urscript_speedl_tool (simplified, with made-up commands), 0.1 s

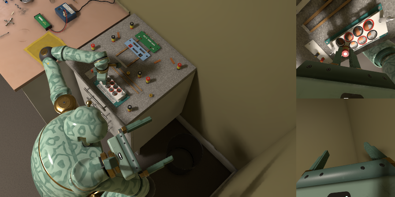R 55 763 262, 89 -10 45, 46 2 -89, 110. L -182 1447 834, 0 100 0, -4 0 -100, 22. Base. Camera 1508, 4 89 45, 100 -4 0

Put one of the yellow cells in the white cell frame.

right: speedl(in_tool([0.000, 0.000, 0.000, 0.00, 0.00, 0.00]), a=5)
right: rq_move(0)
left: speedl(in_tool([-0.004, 0.004, 0.015, 0.00, 0.00, 0.00]), a=5)
left: rq_move(218)
set_base([0.000, 0.000, 0.00])
